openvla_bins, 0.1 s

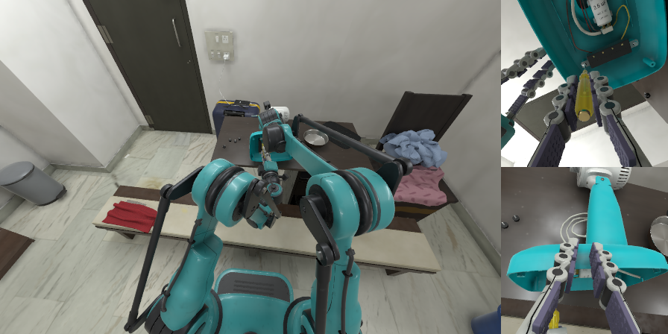R 95 -191 882, 11 -10 99, 99 8 -10, 17. L 69 -73 859, -8 -69 72, -20 72 67, 14. Camera 766, 0 -64 -77

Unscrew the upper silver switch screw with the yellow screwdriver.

128 128 128 128 128 128 38 128 127 128 131 153 102 0
